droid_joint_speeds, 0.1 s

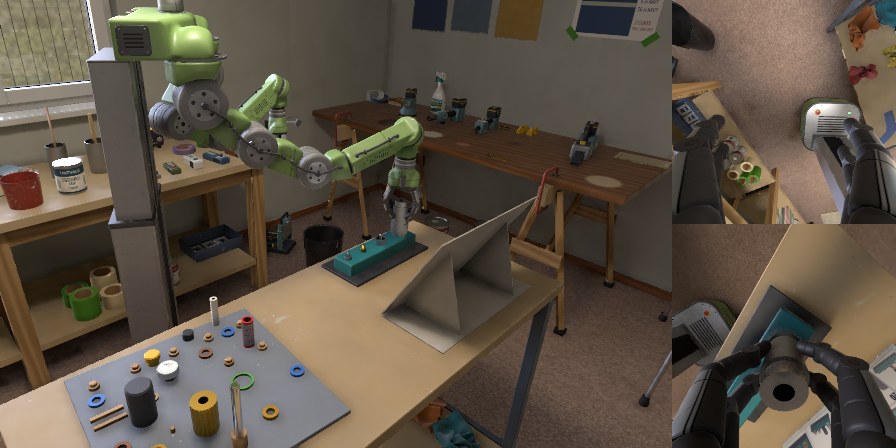R joints -10 46 4 59 125 142 160, 649 -102 126, -1 0 -100, 90 -43 -1, 26, tips 19 -20 146, 18 21 146, -18 20 146, -18 -20 146. L joints 38 -41 94 65 106 164 158, 347 401 167, 0 0 -100, 0 -100 0, 126, tips 18 74 147, 18 -74 147, -18 -74 147, -18 74 147. Torso joints 740. Base. Camera 97 -1373 751, 24 87 -44, 97 -25 2

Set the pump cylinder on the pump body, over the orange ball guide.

[0.00, 0.00, -0.07, 0.00, 0.11, -0.14, 0.10, 0.92, -0.001, -0.044, 0.030, -0.010, 0.070, 0.050, -0.010, 0.071, 0.051, -0.010, -0.060, 0.040, 0.00, 0.01, 0.00, -0.01, 0.00, 0.00, 0.00, 0.00, 0.000, 0.000, 0.000, 0.000, 0.000, 0.000, 0.000, 0.000, 0.000, 0.000, 0.000, 0.000, 0.000, 0.000, 0.000, 0.00]
